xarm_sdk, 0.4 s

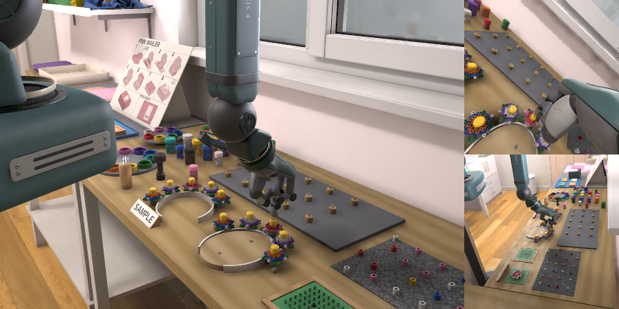R 496 -86 806, 2 5 -100, 95 -30 0, 0, tips 22 44 81, 17 52 126, 6 44 75. Camera -199 -489 1207, 77 55 -34, 58 -82 -1
arm.set_servo_cartesian([495.9, -86.0, 806.2, 180.0, -3.1, 72.4])
arm.set_gripper_position(0)
arm.move_thumb(21.5, 44.2, 80.7)
arm.move_index(16.5, 52.0, 125.8)
arm.move_middle(6.0, 43.6, 74.8)

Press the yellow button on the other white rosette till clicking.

arm.set_servo_cartesian([492.5, -45.2, 813.9, 179.9, -3.0, 77.5])
arm.move_thumb(21.5, 44.3, 80.8)
arm.move_index(17.5, 48.0, 124.8)
arm.move_middle(6.1, 43.6, 74.7)
